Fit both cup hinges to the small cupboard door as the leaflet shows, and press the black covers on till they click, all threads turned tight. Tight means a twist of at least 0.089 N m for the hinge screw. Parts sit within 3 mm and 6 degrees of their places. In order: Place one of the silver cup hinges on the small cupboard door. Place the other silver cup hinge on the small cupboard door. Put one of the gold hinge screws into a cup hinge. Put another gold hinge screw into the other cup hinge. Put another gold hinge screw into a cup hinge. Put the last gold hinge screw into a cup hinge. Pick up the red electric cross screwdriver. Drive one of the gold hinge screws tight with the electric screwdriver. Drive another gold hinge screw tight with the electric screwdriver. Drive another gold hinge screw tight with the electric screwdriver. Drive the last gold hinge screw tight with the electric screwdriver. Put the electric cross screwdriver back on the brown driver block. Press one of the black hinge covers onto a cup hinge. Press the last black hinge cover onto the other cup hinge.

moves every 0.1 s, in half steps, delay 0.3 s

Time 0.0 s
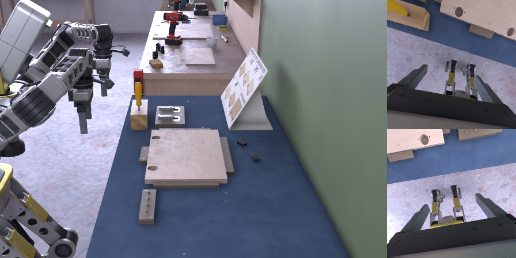C524 R419648586500600500510500400110e405606516 L421646666500600500510500401110e375604720

hold
R500496500 L500496500
R500484500e500484500 L500484500e500484500
R500470500e500468500 L500470500e500468500
R500458500e500458500 L500458500e500458500
R500450500e500456502 L500450500e500456498
R500450500e500456502 L500448500e500456498
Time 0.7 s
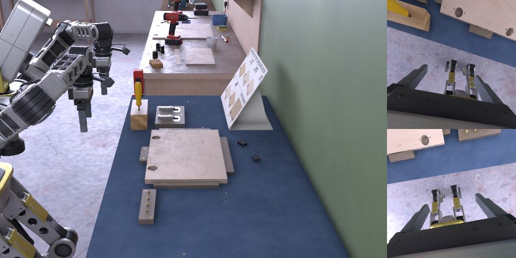C524 R419646586500600500510500400110e405604517 L421643666500600500510500401110e375603720

R500456500e500458500 L500456500e500458500
R500458500e500458500 L500458500e500458500
R500460500e500458500 L500460500e500458500
R500460500e500458500 L500460500e500458500
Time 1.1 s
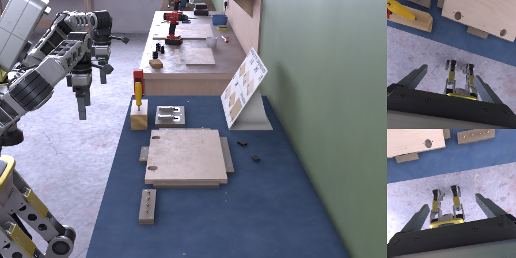C524 R419635586500600500510500400110e405595517 L421632666500600500510500401110e375593720

R500458500e500458500 L500458500e500458500
R500458500e500458500 L500458500e500460500
R500460500e500460500 L500462500e500460500
R500470500e502462498 L500470500e500462502
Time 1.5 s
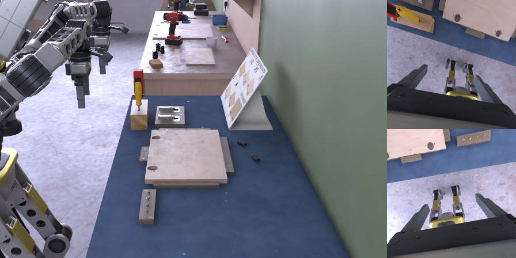C524 R419626586500600500510500400110e405586517 L421624666500600500510500401110e375584720

R500484500e502474498 L500482500e500474504
hold
hold
R500498500
